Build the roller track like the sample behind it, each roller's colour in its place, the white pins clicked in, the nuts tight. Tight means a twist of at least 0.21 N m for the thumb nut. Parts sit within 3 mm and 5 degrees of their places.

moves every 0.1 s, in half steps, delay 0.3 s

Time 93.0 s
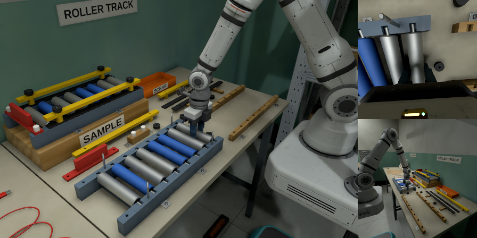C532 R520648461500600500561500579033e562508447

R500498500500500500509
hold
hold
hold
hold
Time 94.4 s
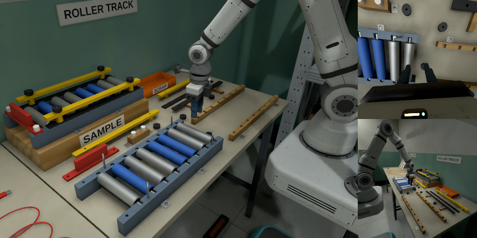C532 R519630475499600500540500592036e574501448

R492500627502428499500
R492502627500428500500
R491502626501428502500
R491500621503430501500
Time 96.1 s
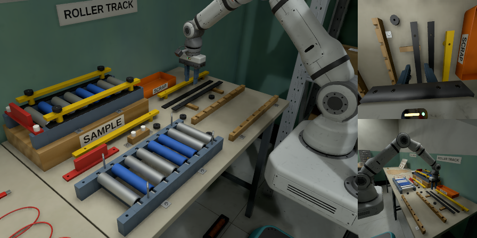C532 R517629541500600501421500562036e569521483

R530524538
R543538554
R541544555
R539550550
R531558540500500500500
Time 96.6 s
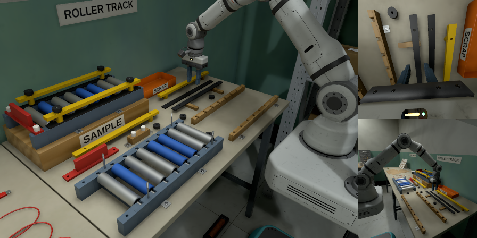C532 R521632546500600501421500562036e570522486

R521562525
R508560511
R502546504
R500530500
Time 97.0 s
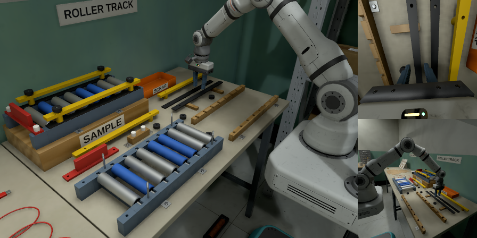C532 R528643555500600500421500562036e571529494

R500514500
hold
hold
hold
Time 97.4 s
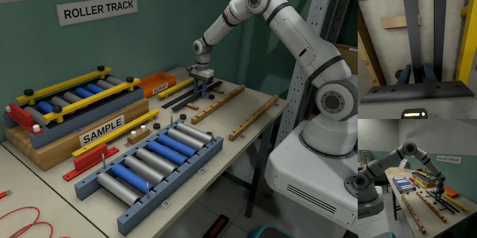C532 R529652556500600500421500562036e570534497

hold
hold
R500498500500500500478
hold
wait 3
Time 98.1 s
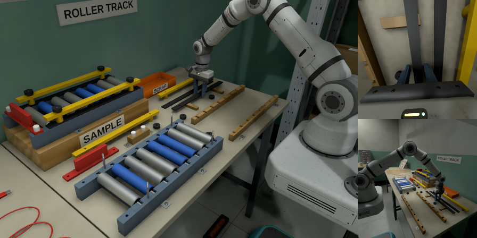C532 R529652556500600501421500562036e570534497

hold
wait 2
R500464500
R497428495
R489394476
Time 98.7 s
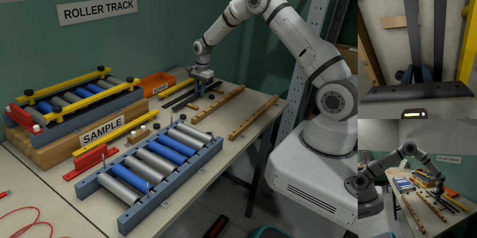C532 R529652556500600501421500562023e570534497

R479388450
R463404420
R452430396
R446460381
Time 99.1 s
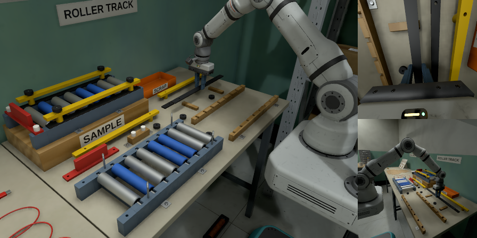C532 R528640555500600501421499562023e572528493

R443478376
R442492374
R442498372
R442500372
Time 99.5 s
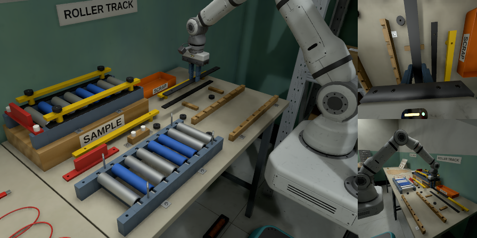C532 R519625536500600501421499562023e572516479

R442500372
R442500372
R442500372
R442500372
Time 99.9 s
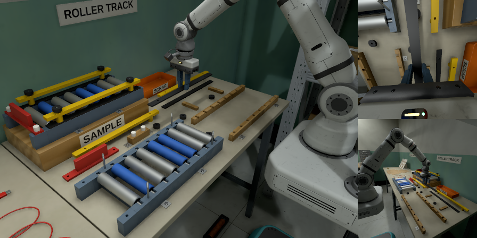C532 R506624511500600501421499562023e567511466

R442498374
R442500374
R442500374
R442500374
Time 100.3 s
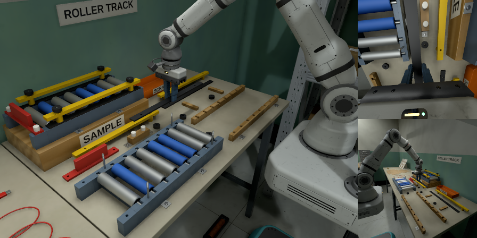C532 R494624485500600501421499562023e562511454

R444498378
R451502394
R460506415
R476514447
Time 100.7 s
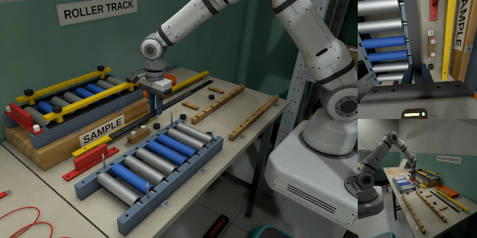C532 R481624460500600501421499562023e555513443

R487520473
R498516492
hold
hold
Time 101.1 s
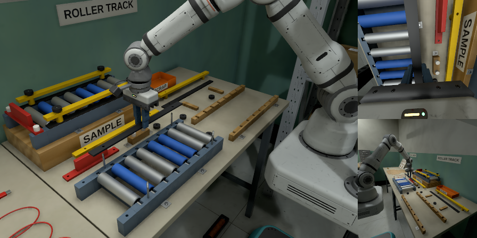C532 R472625442500600501421499562023e550517435

hold
hold
hold
hold
R500504500
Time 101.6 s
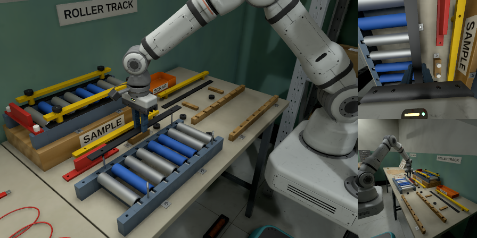C532 R472628441500600501421499562023e549518434

R500508500
R500512500
R500514500
R500522500
R500530500
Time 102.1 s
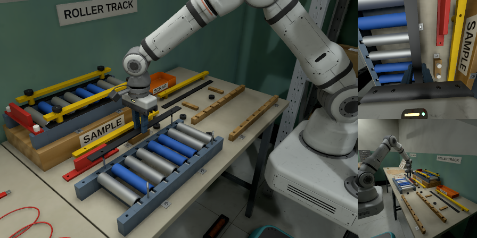C532 R472629441500600501421499562023e548518434

R500536500
R500536500
R500536500
R500538500
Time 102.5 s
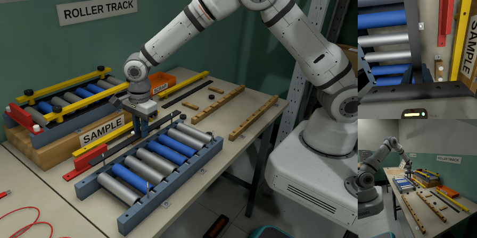C532 R472634441500600500421499562023e547520435

R500542500
R500550500
hold
R500546500
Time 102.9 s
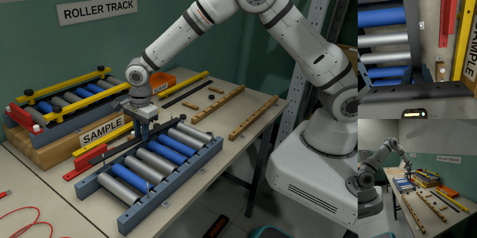C532 R472637441498600500421499562023e545522435

hold
hold
R500526500
R500512500
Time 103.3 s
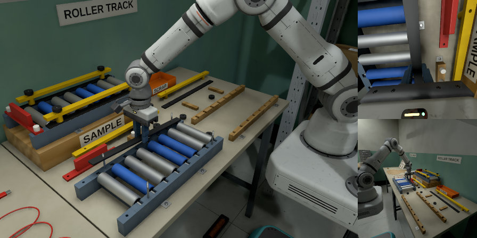C532 R472638441498600500421499562023e544523435

R500498500
R500484500
R500468500
R500454500
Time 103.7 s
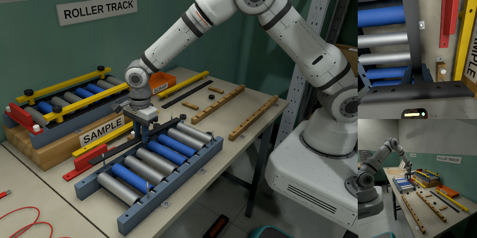C532 R472638441499600500421499562023e545522435

R500444500
R500462500
R498472501
R500476500
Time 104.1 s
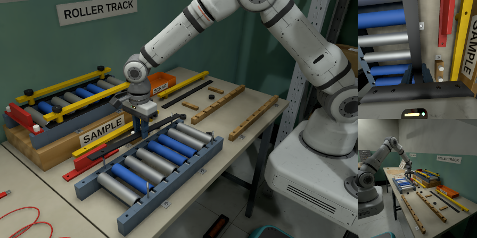C532 R472632441499600501421499562023e546520435

R502484499
hold
hold
hold
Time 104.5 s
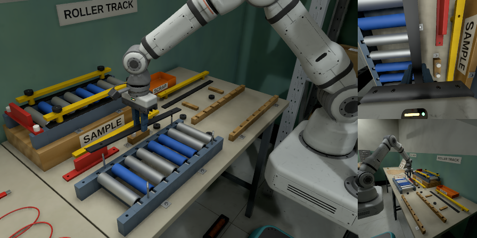C532 R472627441499600501421499562023e549518434

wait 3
R500494500502500499500
R500492500505500497500
R500500500507500496500
R500514500509500495500
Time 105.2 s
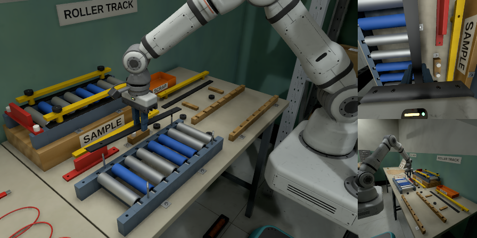C532 R472626441500600501421499562023e549517434

R500518500509500495500
R500514500507500496500
R502508499
R502504499502500499500
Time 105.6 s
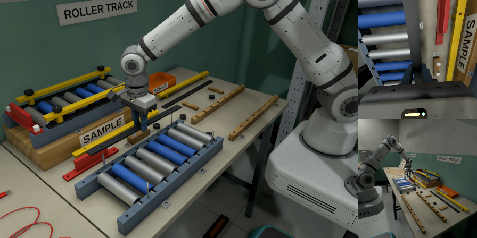C532 R472627442503600506421499562023e548518433

hold
hold
hold
hold
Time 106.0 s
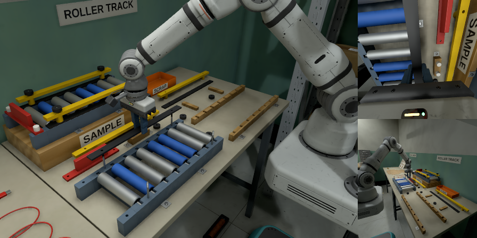C532 R472629441504600508421498562023e547520432

hold
R501504502
R501508502501498502500
R501516502
R502520499
R500528500
R500536500
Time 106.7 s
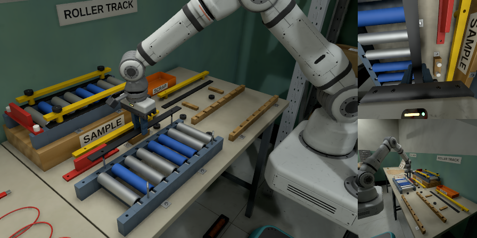C532 R472630442504600509421498561023e546520432

R500540500
R500540500
R500532500
R501526502
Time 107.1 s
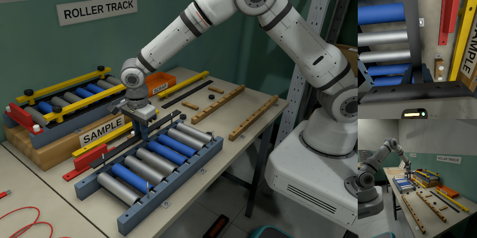C532 R472636442504600509421498561023e544522432

R500514500
hold
hold
R500502500500500500510
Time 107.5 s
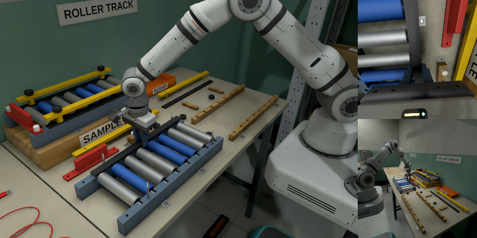C532 R472643442504600509421498561023e542525432

R500502500500500500508
hold
hold
hold
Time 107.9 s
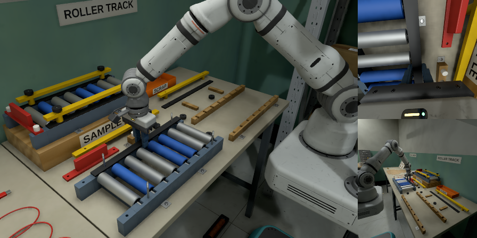C532 R472643442503600508421497561027e541526433

hold
R502468504500500500505
R503438514
R513424548
R524440585498500501500
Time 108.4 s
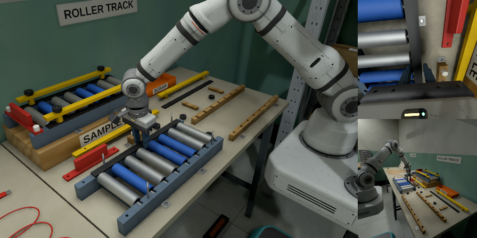C532 R472643442503600509421497561031e541526433

R530466613
R533486623496500502500
R534498625
R534500625498500501500
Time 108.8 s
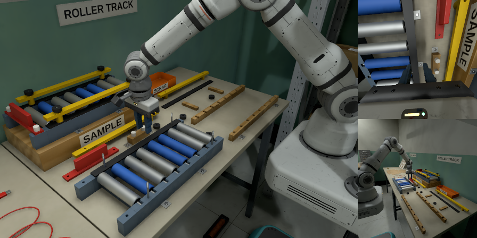C532 R475631450503600508421497561031e548519437

R535500627498500501500
R534500625
R535500627498502501500
R534500625
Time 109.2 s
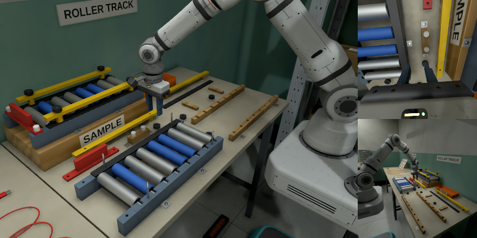C532 R482629475502600506421498561036e553517449

R535500627498500501500
R532498626498500501500
R534500625498500501500
R534500625498500501500
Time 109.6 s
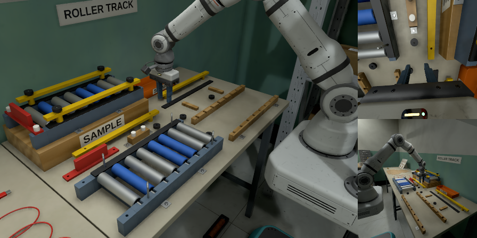C532 R490629500501600504421499562036e556518462

R535500622498500501500
R532500617498500501500
R527500599498500501500
R521500580
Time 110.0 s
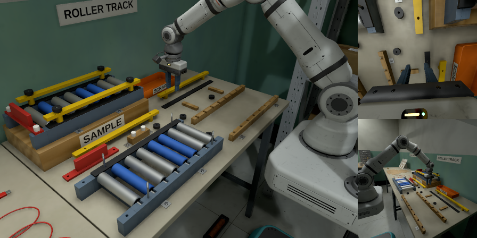C532 R498629526501600502421499562036e559523475

R516498558
R512500539
R506500519
R501500506
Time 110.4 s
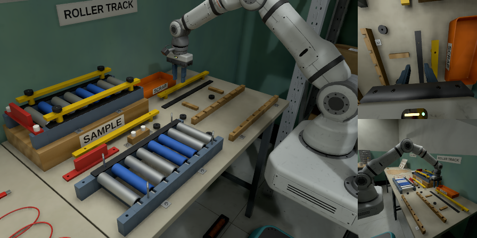C532 R504629546500600501421500562036e562530486

hold
hold
hold
hold
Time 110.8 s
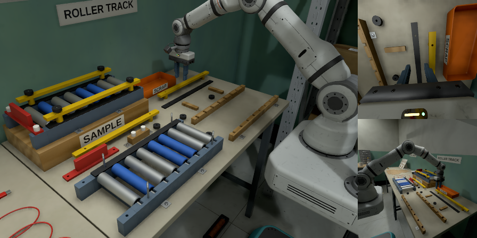C532 R506629551500600501421500562036e563532489

hold
R517514518
R533528539
R544544556
R542552557498500501500
R537562546
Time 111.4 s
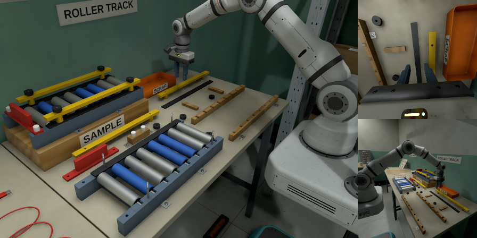C532 R506630552500600501421499562036e563532490

R530566538
R520568523
R508564511
R502552504
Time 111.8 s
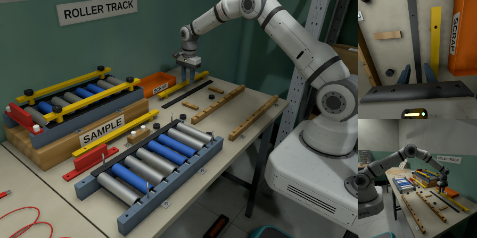C532 R515640563500600500421500562036e565539497

R501534502
R502516499
hold
hold
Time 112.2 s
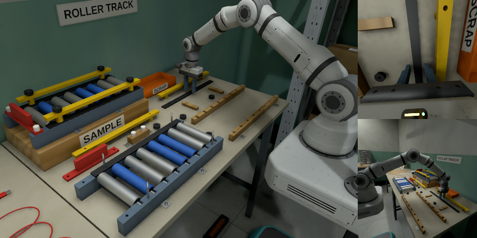C532 R517653566500600500421500561036e564547502

hold
hold
R500500500500500500478
hold
